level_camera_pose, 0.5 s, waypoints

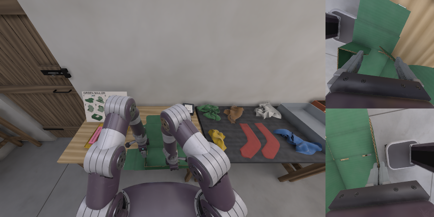R 85 781 262, 21 98 1, 4 0 -100, 6. L -135 752 366, 0 100 2, -21 -2 98, 90. Base. Camera 844, 0 69 73, 100 0 0
R521695316521598501504500400006 L466688341500600502479498598090 B500500500

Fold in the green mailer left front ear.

R521696316521598500503500400000 L467691336500600500480500598073
